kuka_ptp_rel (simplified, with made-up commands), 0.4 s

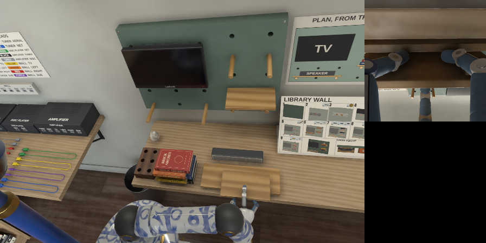R joints 84 76 1 103 -85 -89 -59, 357 -368 45, 100 2 0, -2 87 50, 56, tips 0 -36 146, 31 17 146, -31 18 146. Torso joints 485. Base. Camera -218 -404 1186, 63 27 -73, 20 -96 -18

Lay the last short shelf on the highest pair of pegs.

PTP_REL {A1 -0.09, A2 -0.02, A3 0.08, A4 0.02, A5 0.11, A6 0.08, A7 -0.01}
GRIP(45.4)
SET_thumb({thumb_x 0.0, thumb_y 9.7, thumb_z 0.0})
SET_index({index_x 1.2, index_y 1.5, index_z 0.0})
SET_middle({middle_x 8.2, middle_y -4.7, middle_z 0.9})
